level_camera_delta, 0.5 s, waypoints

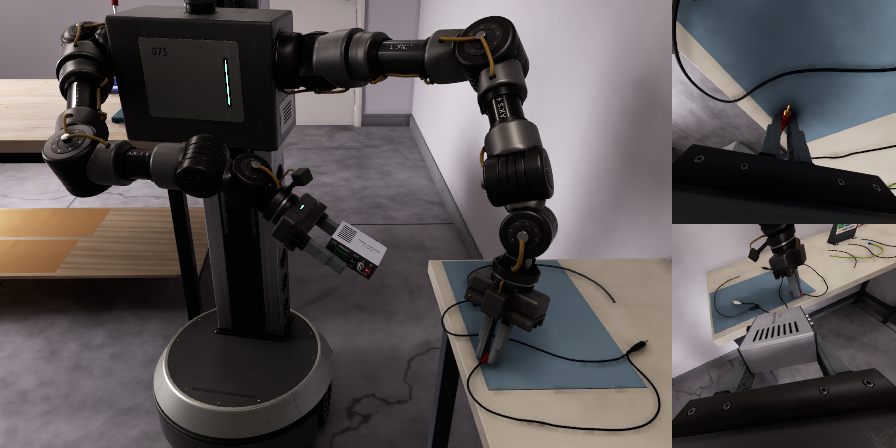R 20 492 770, 81 51 -29, -30 -7 -95, 70. L 245 585 633, -18 97 -17, 70 0 -71, 10. Camera 600, 0 49 87, 100 -1 0

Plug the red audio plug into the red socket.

R500499500500500500490 L489436501500498502490
